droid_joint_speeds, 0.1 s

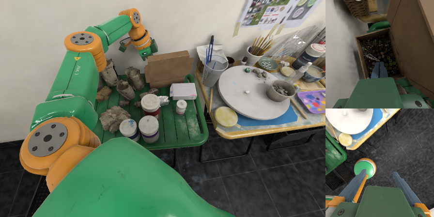R joints 153 43 -132 80 -50 104 -155, 347 -252 949, 0 0 -100, 0 -100 0, 80. L joints 89 51 -97 42 115 -75 -64, 471 327 730, 21 -29 -94, -78 -62 1, 2. Torso joints 611. Camera 109 41 1165, 42 30 -85, 58 -81 0

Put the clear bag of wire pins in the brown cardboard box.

[-0.01, 0.00, 0.00, -0.01, 0.00, 0.00, -0.01, 0.00, -0.12, -0.08, 0.03, -0.13, 0.04, 0.04, -0.07, 0.85, 0.000]
